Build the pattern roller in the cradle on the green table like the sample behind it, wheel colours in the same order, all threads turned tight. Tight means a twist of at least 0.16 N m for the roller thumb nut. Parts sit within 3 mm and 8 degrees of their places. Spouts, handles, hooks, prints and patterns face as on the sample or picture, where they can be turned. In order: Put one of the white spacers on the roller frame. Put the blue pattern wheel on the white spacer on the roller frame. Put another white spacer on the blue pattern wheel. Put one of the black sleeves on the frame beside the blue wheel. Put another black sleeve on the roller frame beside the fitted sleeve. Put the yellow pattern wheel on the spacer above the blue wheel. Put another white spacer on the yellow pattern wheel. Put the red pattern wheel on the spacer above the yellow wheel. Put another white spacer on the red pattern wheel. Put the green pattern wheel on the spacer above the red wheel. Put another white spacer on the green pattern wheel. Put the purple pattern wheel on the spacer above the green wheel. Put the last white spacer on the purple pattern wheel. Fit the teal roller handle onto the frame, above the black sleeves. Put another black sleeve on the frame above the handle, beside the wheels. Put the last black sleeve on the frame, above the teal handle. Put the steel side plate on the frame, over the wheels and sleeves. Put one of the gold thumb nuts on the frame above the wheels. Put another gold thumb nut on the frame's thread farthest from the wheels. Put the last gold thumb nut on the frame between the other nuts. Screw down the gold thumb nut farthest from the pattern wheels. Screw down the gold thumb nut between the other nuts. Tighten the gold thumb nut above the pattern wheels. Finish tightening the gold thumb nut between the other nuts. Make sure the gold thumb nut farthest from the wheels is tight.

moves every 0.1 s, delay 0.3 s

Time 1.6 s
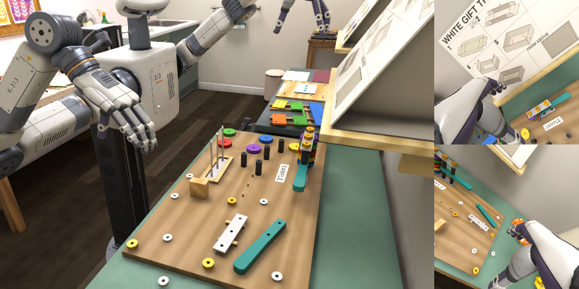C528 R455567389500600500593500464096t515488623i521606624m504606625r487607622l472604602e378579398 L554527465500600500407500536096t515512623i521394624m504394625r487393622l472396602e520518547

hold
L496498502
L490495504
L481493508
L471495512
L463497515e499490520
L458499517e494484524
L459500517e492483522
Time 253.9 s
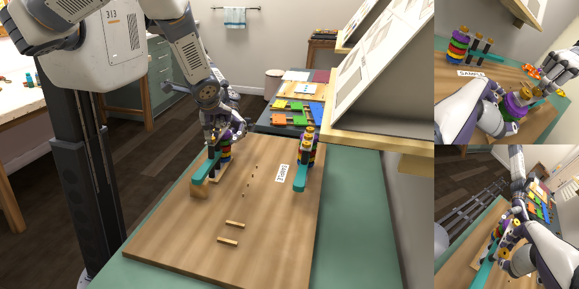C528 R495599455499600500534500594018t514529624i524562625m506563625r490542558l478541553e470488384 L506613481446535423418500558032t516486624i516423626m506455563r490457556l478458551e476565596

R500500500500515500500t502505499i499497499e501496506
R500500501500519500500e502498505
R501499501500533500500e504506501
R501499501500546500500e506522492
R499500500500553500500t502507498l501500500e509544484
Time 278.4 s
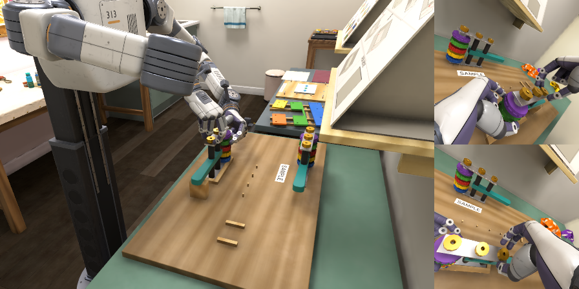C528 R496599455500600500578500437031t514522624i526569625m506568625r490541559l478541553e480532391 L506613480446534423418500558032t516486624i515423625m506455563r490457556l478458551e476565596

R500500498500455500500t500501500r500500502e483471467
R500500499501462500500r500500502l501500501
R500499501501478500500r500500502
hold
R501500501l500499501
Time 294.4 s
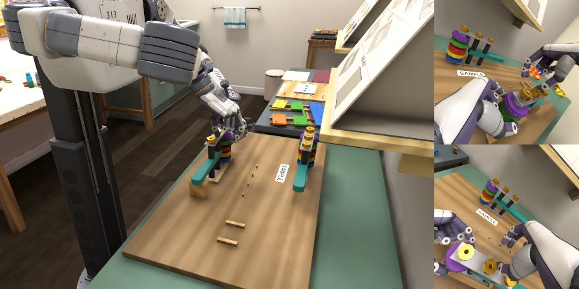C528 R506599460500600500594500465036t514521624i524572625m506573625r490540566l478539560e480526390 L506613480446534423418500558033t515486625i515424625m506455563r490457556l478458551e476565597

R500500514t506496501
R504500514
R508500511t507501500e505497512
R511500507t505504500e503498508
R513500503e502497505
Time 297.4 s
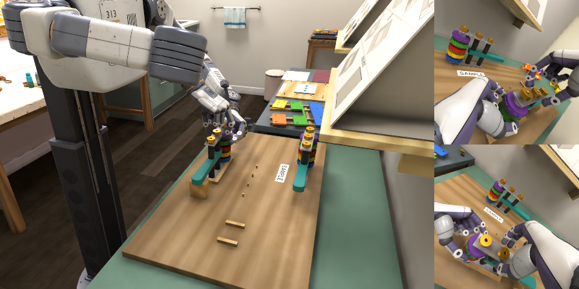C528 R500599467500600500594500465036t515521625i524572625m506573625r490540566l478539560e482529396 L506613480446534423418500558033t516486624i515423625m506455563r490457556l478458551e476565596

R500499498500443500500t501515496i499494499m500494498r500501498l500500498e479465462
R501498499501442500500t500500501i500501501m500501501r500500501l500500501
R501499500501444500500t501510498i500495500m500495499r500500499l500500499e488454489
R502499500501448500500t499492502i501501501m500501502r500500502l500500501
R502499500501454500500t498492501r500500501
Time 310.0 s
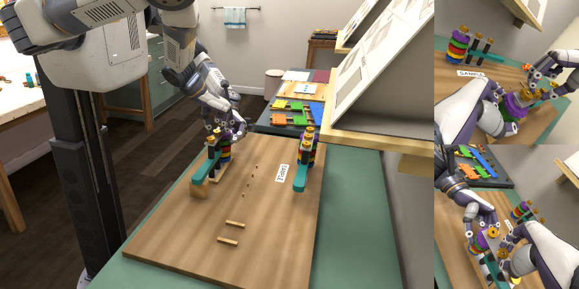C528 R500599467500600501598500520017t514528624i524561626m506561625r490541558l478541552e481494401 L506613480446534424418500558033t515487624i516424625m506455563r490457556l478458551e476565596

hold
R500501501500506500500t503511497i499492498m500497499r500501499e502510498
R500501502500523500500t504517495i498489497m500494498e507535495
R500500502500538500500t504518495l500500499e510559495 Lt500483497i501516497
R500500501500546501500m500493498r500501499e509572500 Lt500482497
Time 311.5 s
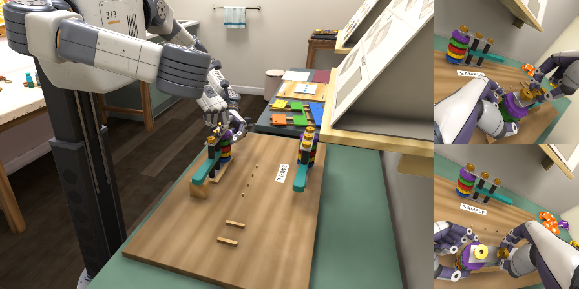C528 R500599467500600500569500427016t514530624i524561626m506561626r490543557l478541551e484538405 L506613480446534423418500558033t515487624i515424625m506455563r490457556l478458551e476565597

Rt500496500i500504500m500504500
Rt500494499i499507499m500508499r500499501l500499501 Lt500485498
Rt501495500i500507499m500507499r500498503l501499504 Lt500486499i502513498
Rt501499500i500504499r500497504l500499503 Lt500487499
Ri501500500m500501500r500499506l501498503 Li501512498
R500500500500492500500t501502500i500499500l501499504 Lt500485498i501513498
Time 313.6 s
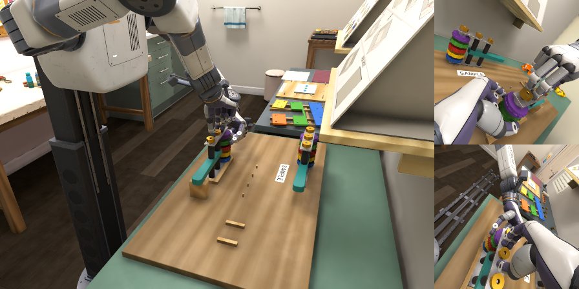C528 R500599467500600499538501593028t515525624i523568625m506568625r490540566l479539559e475492391 L506613480446534424419500558033t515487625i515424626m506455563r490457556l478458551e476565597

R498501501500451501500m501506501e512518513
R499502501499444501500m501506501e514528507
R500502501499443500500m500501500e515537503
R501501500499443500500e514541503
R501500500500444500500m500498500e513544505
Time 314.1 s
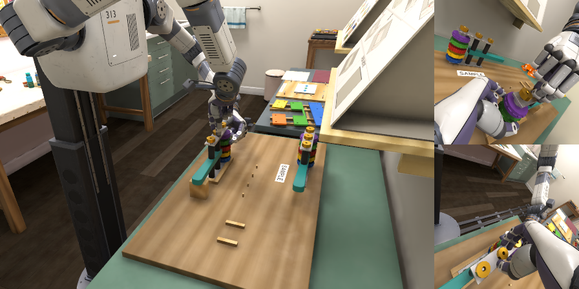C528 R500599467501600501472499596028t515525624i523568625m506568625r490540566l479539559e479485408 L506613480446534423418500558033t515487625i515424626m506455563r490457556l478458551e476565596

R501500500500461500500m500499500e509533505
R501500500500482500500
hold
hold
Rt500503500i500498500m500496500
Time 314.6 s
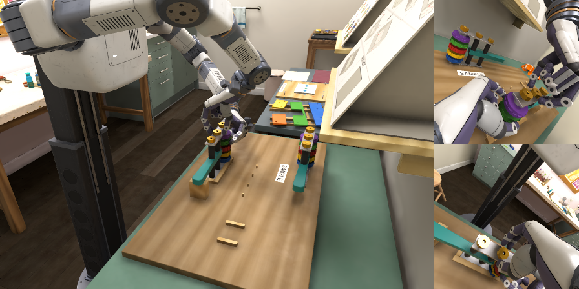C528 R500599467500600501408500540028t515525624i523568625m506569625r490540566l479539559e486504410 L506613480446534423418500558033t515487625i515424626m506455563r490457556l478458551e476565596

Rt500504500i500496500m500495500
Rt500504500m500495500
Rt500504500i500496500m500495500 Lt501486498i501513498
Rt500504500i500496500m500497500
Rt500499500i500501500m500499499
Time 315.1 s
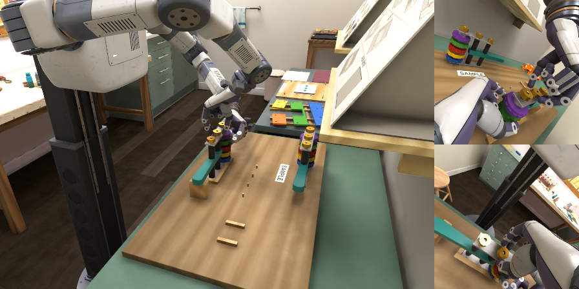C528 R500599467500600500405500532024t515527624i523566625m506566625r490540566l479539559e486505410 L506613480446534423418500558033t515487625i515424626m506455563r490457556l478458551e476565596

Rt500504499i500499500m500497499l500500499
Rt501507498i499498499m500496498r500500497l501500497
R500501500499501500500
R500501500499517500500t501507498i500496499m500495498r500500497e496508479
R500500500500537500500r500500497l500500498e490507460
R500500499501551500500l500500498
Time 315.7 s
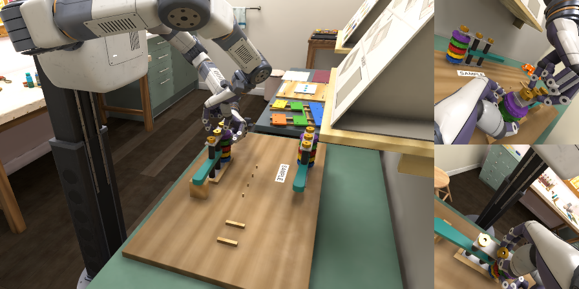C528 R500599467500600500405500532019t515529624i524564625m507563626r490540565l479539558e486504410 L506613480446534423418500558033t516487624i515424626m506455563r490457556l478458551e476565596

R500500499501554500500r500500497l500500498
R499500500500555500500r500500497l500501498
R499500500500554500500
R499500500500555500500
R499500501501554500500i499498500r499501499l500501499
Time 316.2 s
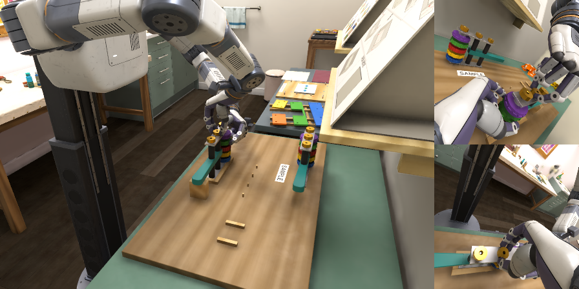C528 R500599467500600500441500581018t515530624i524563625m507563625r490540561l479539555e481504395 L506613480446534423418500558033t516487624i515423626m506455563r490457556l478458551e476565596

R499500501501554500500
R500500501500554500500
R500500501500554500500t504508499m499498500r500502499e504479537
R500500501499554500500t505508499m500499500e506499520
R499501500499555500500t507508499e510522501
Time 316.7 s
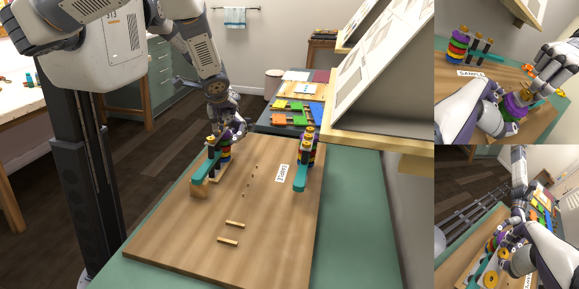C528 R500599467500600501531499595017t513529624i524563626m507561625r490541558l478541553e476487396 L506613480446534423419500558033t516487624i515424626m506455563r490457556l478458551e476565596

R498502500499553500500i499498499m500499499e514542490
R497502501499537501500e512539490
R498501502499516501500
hold
Ri500496499
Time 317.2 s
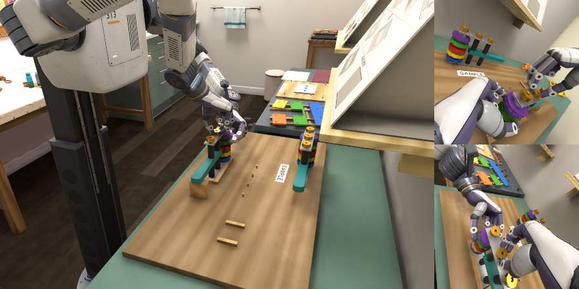C528 R500599467501600501595499530016t511530624i524563626m506560625r490543557l478541553e480490403 L506613480446534423418500558033t516487624i516424625m506455563r490457556l478458551e476565597

hold
hold
R500501505500517500500t509507498i499495498m500499500e507528497
R500501505500536500500t510513496i498492497m500496499e511558495
R500501505501545501500t510515495i498491497m500495498l500501499e510575498
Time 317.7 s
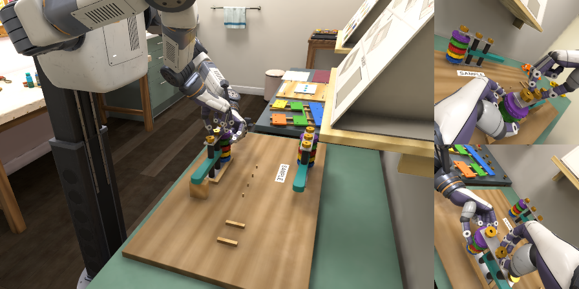C528 R500599466500600500599500516015t511531624i524564625m506559624r490543557l478541553e481495401 L506613480446534423418500558033t516487624i516424625m506455563r490457556l478458551e476565596

R501501504501546501500r500500499e508565511
R501501505500546500500t511514496i499490497e505565517
R500500505500544500500t512513496l500500499e499569519 Lt500484498i501513497
R500501504500529501500t507513497i499491498m500498500e496551512
Re497524507 Lt500483498i501514497
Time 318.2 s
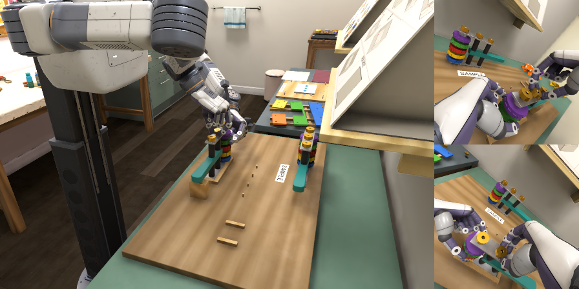C528 R500599466500600500595500469011t511534623i523563625m506557623r490543557l478541552e484519400 L506613481446535423418500558033t515487624i516424625m506455563r490457556l478458551e476565597

Rt505511497 Lt500480497i501517497
Rt505509497i499492498m500498500 Lt501478496i502520496
Rt505509497
Rr500501499 Lt500479497
R501501504501500500500t505507498i499493498m499500500r499500500l500500501 Lt500481498i502519497
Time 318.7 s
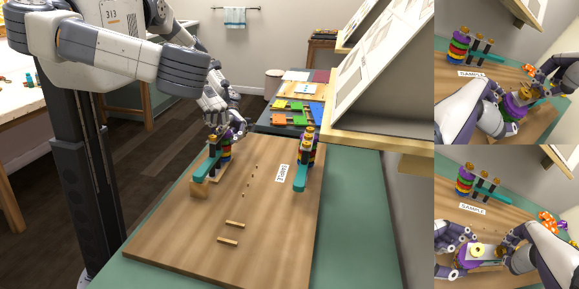C528 R499599466500600499568500427002t511540622i524561625m506553622r490543556l478542551e484538404 L506613481446535423418500558033t515487624i515424625m506455563r490457556l478458551e476565597

R499501502t505497500i499500499m500508501r500500503l501498502 Lt500482498i502518497
R498501501501499500500t505486502i500508500m500517503r500498504l500499504 Lt500482498i502517497
Rt505482503i500510500m501518503r500498508l501498505 Lt500483498i502515498
R501500503t505482502i500510500 Lt500484498i501514498
R502501504t502490501l500500502e499506501
R502501503t500497500i500501500r500500502l500500502e498509501 Lt500485498
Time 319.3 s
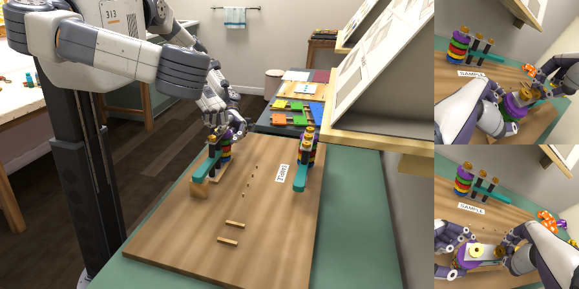C528 R499599466500600500568500427010t511536622i523564625m506560624r490542559l478540553e483538404 L506613481446534423418500558033t515487624i515424625m506455563r490457556l478458551e476565596

R502501502r500500502e497511501 Lt500486498
R503500502t499502500l501499502e498508501 Li502514498
Rl501500502
Rt500501500
Lt500484498i501515497
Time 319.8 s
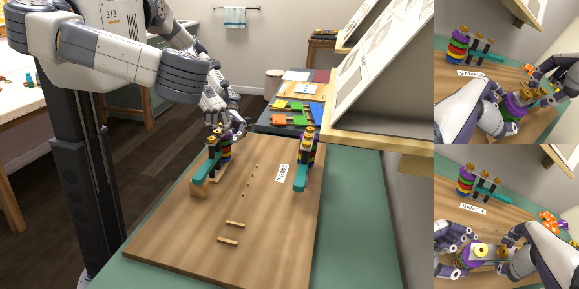C528 R499599467500600500568500427037t516520624i524573625m507572626r490541565l478539557e483541404 L506613480446534423418500558033t515486624i515423625m506455563r490457556l478458551e476565596

Lt500483498i501516497
Li501517497
hold
R500498500 Lt500484498i501516497
R500491501
R501482501500499500500 Lt500485498i502515498
R502477504500496500500e504485501
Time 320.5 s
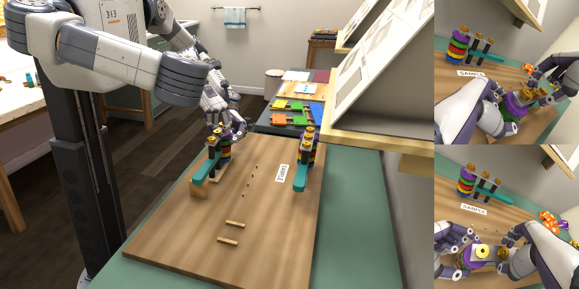C528 R500599467500600500569500427035t515521624i524572625m507572626r490541566l479539560e482542404 L506613480446534423418500558032t515486624i515423625m506455563r490457556l478458551e476565596

R502477506500493500500e505481501 Li502514498
R503485509500491500500e504486502 Lt500486498
R504495510500489500500e502493502
R505505510500488500500e499504501
R505510510500488500500e497514501 Lt500484498i501515497
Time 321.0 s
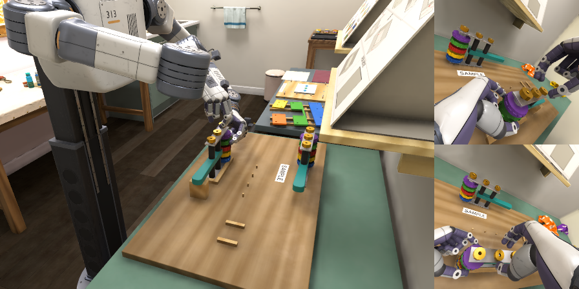C528 R500591469500600500572500431035t515521624i524572625m507572626r490541566l479539560e484537404 L506613480446534423418500558033t515486624i516423626m506455563r490457556l478458551e476565596

R504513511500488500500e495521500
R504512511500488500500e495520500
R505512511500488500500e494520499
R505512511500488500500e495517499 Lt501483498i501516497
R504511509500490500500e496512499 Lt501482498i501517497
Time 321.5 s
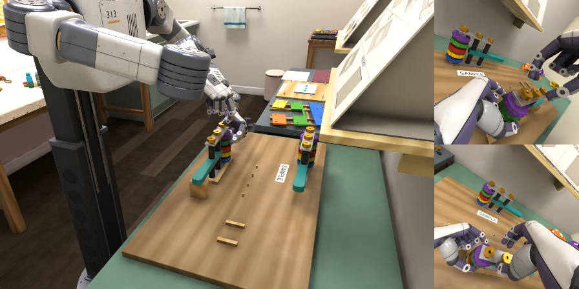C528 R502593474500600500585500447035t515521624i524572625m507572626r490541566l479539560e483540405 L506613480446534423418500558033t515486624i516423625m506455563r490457556l478458551e476565596

R502510507500492499500e498506499
R501507504e499502499
Lt500484498i501516497
Lt500485498i501514498
Lt500486498
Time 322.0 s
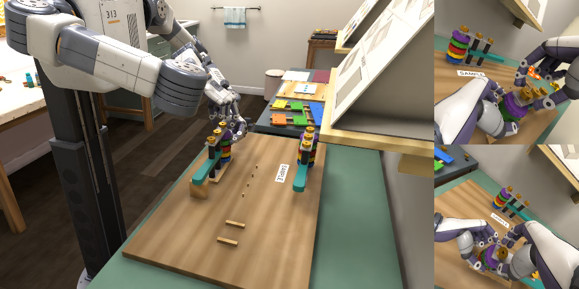C528 R504598479499600500593500462035t515521624i524572625m507572626r490541566l479539560e481547405 L506613480446534423418500558032t515486625i515423625m506455563r490457556l478458551e476565596

Li502513498
R501500501 Lt500487498
R504500502e499505500 Lt500486498i501514498
R508500502e498507501 Lt500484498i501515497
R512500502e499504500 Lt500483498i501517497
R514500502e501498501
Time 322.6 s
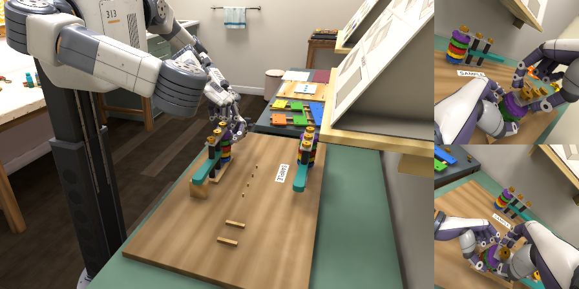C528 R504599479500600500593500464035t515521624i524572625m507572626r490541566l479539560e481547405 L506613480446534423418500558033t515486625i515423625m506455563r490457556l478458551e476565596

R514500503
R513500501500500500500 Lt500484498i502516497
R513500497 Lt500485498i502515497
R511500493t499503499
R509500490t499504499
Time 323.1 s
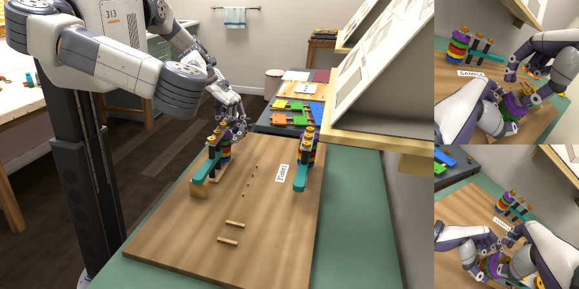C528 R510599481500600500593500464038t515519625i524572625m507572626r490541566l479539560e481548407 L506613480446534423418500558032t515486624i515423625m506455563r490457556l478458551e476565596

R505500488t497504499 Lt500483498i501517497
R501500486 Lt500481497i501519496
R496501487t495501500
R491501489t495499500 Li502518497
R488501492t496497501 Lt500482497
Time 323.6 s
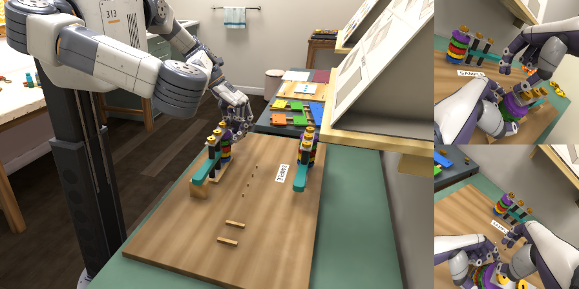C528 R515599479500600500593500464035t518522624i524572625m507572626r490541566l479539560e481547404 L506613481446534423418500558032t515486624i516423625m506455563r490457556l478458551e476565596

R487501496t497495501
R487501501t498494501 Lt500483498i501516497
R488501506t500494501e502500503
R491500510t501493501 Lt500483498i500515497
R494499513t503494501
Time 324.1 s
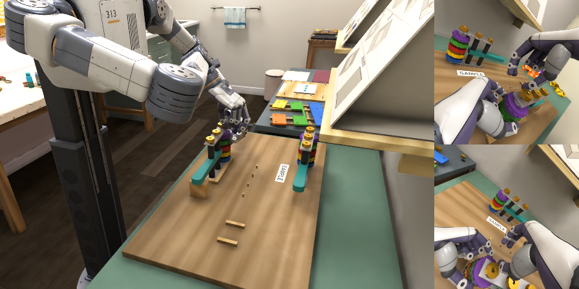C528 R511599473500600500593500464031t513526624i524572625m507572626r490541566l479539560e479547399 L506613480446534423419500558033t515487624i516424625m506455563r490457556l478458551e476565596

R498499514t504496501
R503500513t505499500 Lt500484498i502514498
R507500511t505501500 Lt500485498i502513498
R510500508t504503499
R512500505
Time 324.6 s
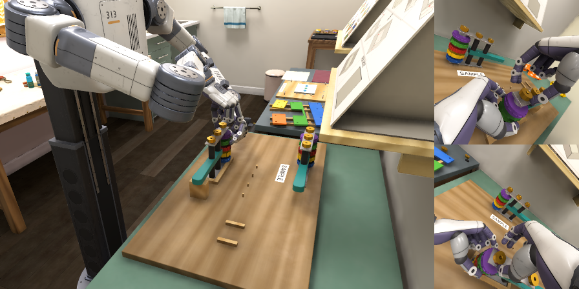C528 R507599477500600500594500465039t511518625i524572625m507572626r490541566l479539560e480548403 L506613480446534423418500558033t515487624i515424625m506455563r490457556l478458551e476565596

R513500501t502504499 Lt500484498i501515498
R512500496t500504500
R510500492
R507500489
R503500488t498502500 Lt499486498i501514497
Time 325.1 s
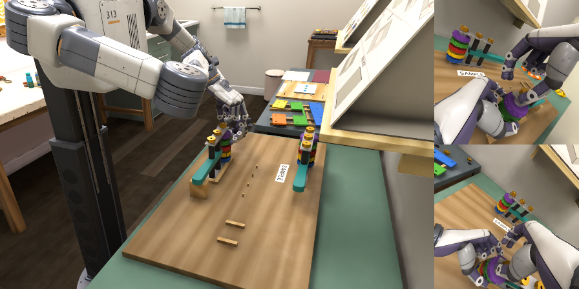C528 R512599481500600500593500464038t517519624i524572625m507572626r490541566l479539560e481548407 L506613480446534423418500558033t515486624i515423625m506455563r490457556l478458551e476565596

R499500487t496501500 Lt499487499i501513498
R495501487t495500500e497496487 Lt499488499i501512498
R491501490t494498500 Lt499487498i501513498
R488501493t494497500 Lt500484498i502514498
R486501498t496495500 Lt500483498i502515498
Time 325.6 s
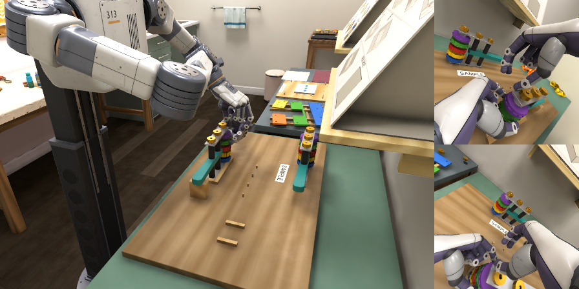C528 R515599476500600500593500464032t519524624i524572625m507572626r490541566l479539560e480547402 L506613480446534423418500558033t515486624i515423625m506455563r490457556l478458551e476565596

R487500503 Lt500482498
R489500507t500494501 Lt500483498
R492500511t501494501 Lt500484498
R496500513t503495501 Lt500485498i501513497
R500500514 Lt500486499i500513498
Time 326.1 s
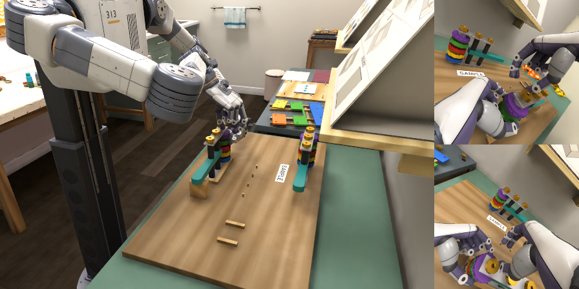C528 R510599473500600500593500464032t512525624i524572625m507572626r490541566l479539560e479547399 L506613480446534423419500558033t515487625i516424626m506455563r490457556l478458551e476565596

R504500513t505499500 Lt500487499i500512498
R508500511t505501500 Lt500484498i501514498
R511500507t504503500
R512500503t503503500 Lt500485498
R513500498t502504500
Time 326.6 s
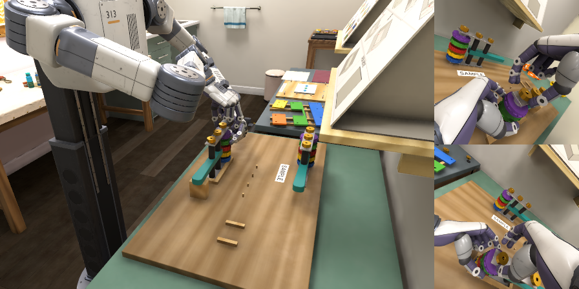C528 R507599478500600500594500465040t512517625i524572625m507572626r490541566l479539560e480549405 L506613480446534423418500558033t515487625i515423625m506455563r490457556l478458551e476565596

R512500494t500504499e501493494
R509500491e500494491
R506500488t498503499
R502500489t497501500
Rt495501500
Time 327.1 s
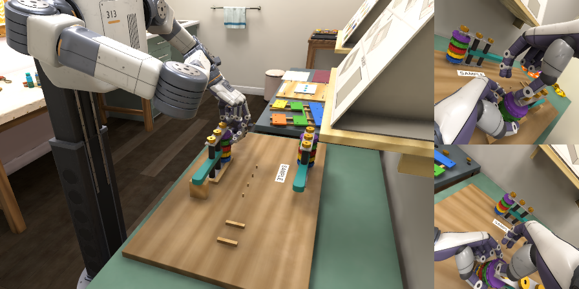C528 R513599480500600500593500464037t518520625i524572625m507572626r490541566l479539560e481547406 L506613481446534423418500558033t515486625i516423626m506455563r490457556l478458551e476565596

Rt495499500
Rt495498500
Rt495497501
Rt495496501
hold
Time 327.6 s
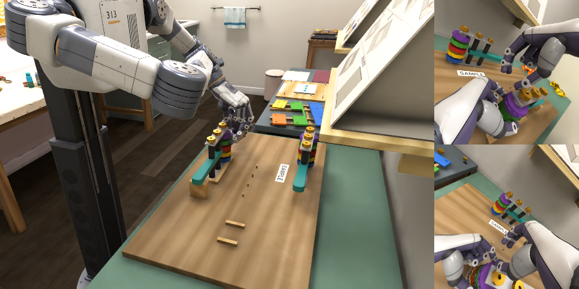C528 R515599477500600500593500464032t517525624i524572625m507572626r490541566l479539560e481546403 L506613480446534423418500558033t515486625i516423626m506455563r490457556l478458551e476565597

Rt497495500
R498501497
R496501493t498495500
R493501491t498495500
R490501491t498494501
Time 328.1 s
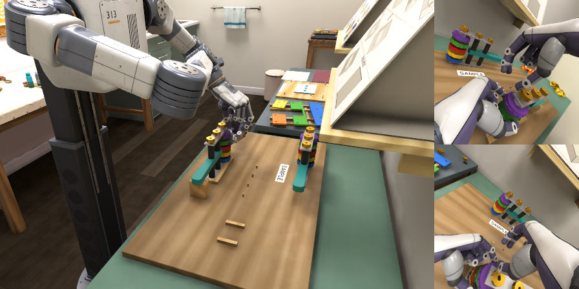C528 R515599477500600500593500464033t514524624i524572625m507572626r490541566l479539560e481546403 L506613481446534423418500558033t515486625i516423626m506455563r490457556l478458551e476565597

R487501495 Lt500486498i500512498
R487501500t499494501
R488500506t501495500
R490500509
R493500512t503497500
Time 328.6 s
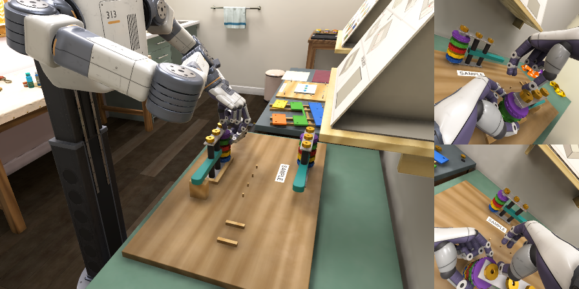C528 R512599473500600500593500464035t512522624i524572625m507572626r490541566l479539560e479547399 L506613480446534423419500558033t515487625i516424626m506455563r490457556l478458551e476565597

R497500514t504499500
R497500512t504501500
R492500509t503502500e502501508
R491500505t502503500e502498504
R494500502t500503500e501499501
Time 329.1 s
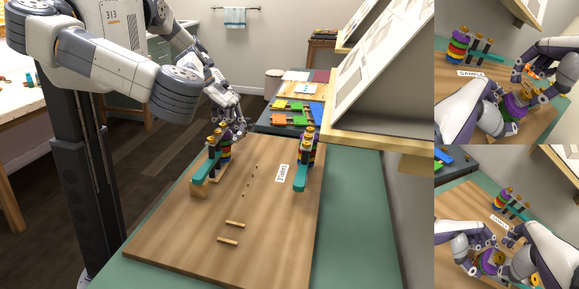C528 R507599477500600500593500464040t513517624i524572625m507572626r490541566l479539560e480549403 L506613480446534423418500558033t515486624i515423625m506455563r490457556l478458551e476565596

Rt499503500
hold
hold
hold
R500500498
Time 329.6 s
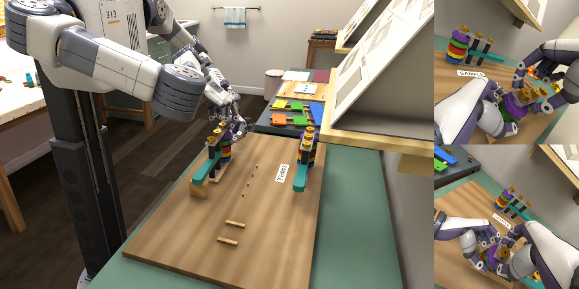C528 R504599480500600500593500464037t516520624i524572625m507572626r490541566l479539560e480549405 L506613480446534423418500558033t515486624i515423625m506455563r490457556l478458551e476565596

R502500491
R504500484
R508500481
R511500483
R515500488
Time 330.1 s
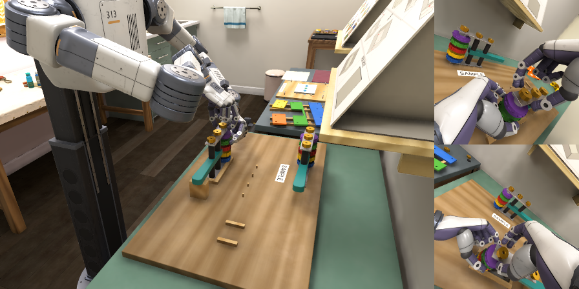C528 R504599478500600500593500464036t515521624i524572625m507572626r490541566l479539560e480549404 L506613481446534423418500558033t515486624i515423625m506455563r490457556l478458551e476565596

R516500494
R508500502
R497500508
R491500510e503500508
R490500510t502498500
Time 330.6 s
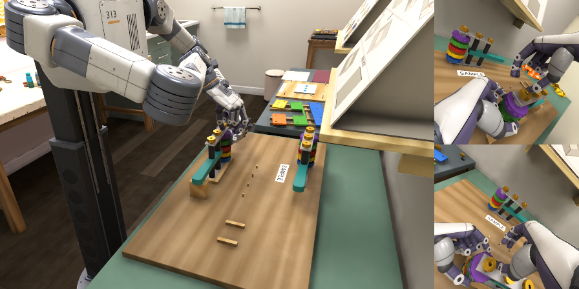C528 R511599471500600500593500464036t515521624i524572625m507572626r490541566l479539560e478547398 L506613480446534423418500558033t515486624i515423625m506455563r490457556l478458551e476565596

R492500512
R496500514t504497500
R501500515t506498501
R505500513e501508512
R508500510t506503500e499510509
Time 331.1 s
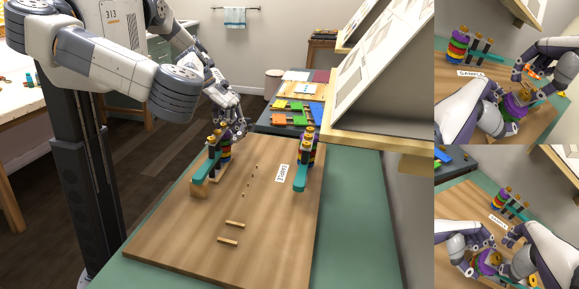C528 R507599476500600500594500465036t511521624i524572625m507572626r490541566l479539560e480548401 L506613480446534423418500558033t515487624i515423625m506455563r490457556l478458551e476565596

R510500506e498509506 Lt499486499i502514498
R512500502t502504499
R512500499t500504500
R511500495t498502500e501495495
R509500492t497500500e502491492 Lt499485498
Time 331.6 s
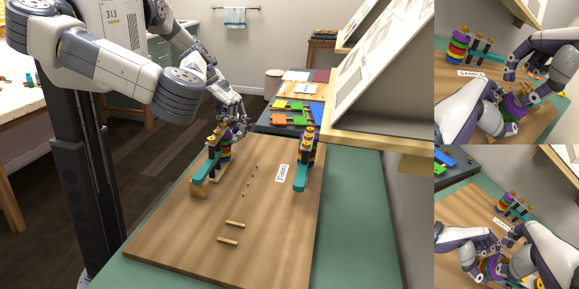C528 R510599481500600500593500464037t518520625i524572625m507572626r490541566l479539560e480551407 L506613481446534423418500558033t515486624i515423626m506455563r490457556l478458551e476565596

R505500489t497499500e500492489 Lt499484498i501515497
R502500487t496499500e498495488
R498500488t496498500 Lt499485498
R494501489t495498500
R490501491t495497500
